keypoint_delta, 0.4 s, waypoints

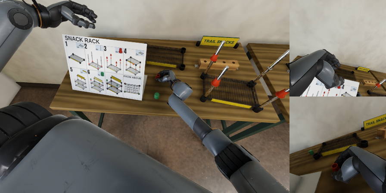R 89 619 528, -72 58 39, 47 -1 88, 23, tips 17 27 124, 25 65 125, 6 66 125, -13 41 67. L -197 262 492, 86 50 9, 10 1 -99, 34, tips 16 -22 124, 26 -72 125, 6 -72 125, -13 -40 66. Base. Camera 642, 0 85 53, 100 0 0

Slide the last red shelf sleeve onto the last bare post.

R500500500508501514492501486t500510497i500496499m500495497r500500499 L501499500499503496498503505t500500500i500499500m500500500r500500499 B500500500
